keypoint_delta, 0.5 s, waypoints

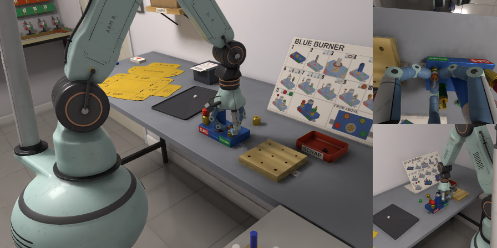R 95 499 879, -1 100 0, -21 0 98, 14, tips 0 -17 130, 14 8 130, -12 5 127. Base. Camera 1404, -4 46 88, 100 9 0

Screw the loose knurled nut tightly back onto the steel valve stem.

R500437501514500498487500500t500498502i502502502m495505505
